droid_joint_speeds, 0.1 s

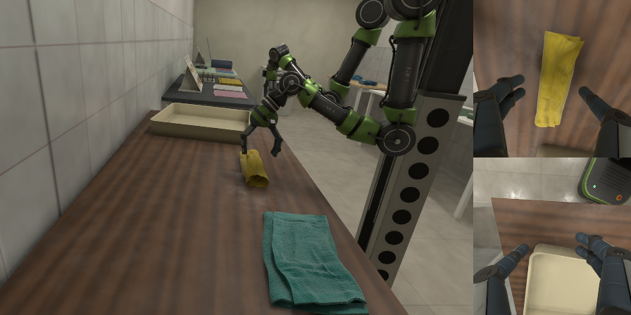R joints 21 8 120 -27 -96 -147, 474 -426 991, 0 0 -100, -43 90 0, 72, tips 0 -45 145, 12 44 147, -12 44 146. L joints -4 -14 129 -16 -78 -158, 419 223 915, -1 0 -100, 94 34 0, 84, tips 0 51 145, 12 -50 146, -12 -50 147. Torso joints 661. Base. Camera 336 1136 1249, 16 -91 -37, -97 -21 10

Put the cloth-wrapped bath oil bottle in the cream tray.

[-0.04, 0.00, 0.00, -0.03, -0.01, 0.02, 0.42, 0.000, 0.000, 0.000, 0.000, 0.000, 0.000, 0.000, 0.000, 0.000, 0.04, 0.01, -0.02, 0.04, 0.02, -0.03, 0.33, 0.000, 0.000, 0.000, 0.000, 0.000, 0.000, 0.000, 0.000, 0.000, 0.000, 0.049, -0.067, -0.23]
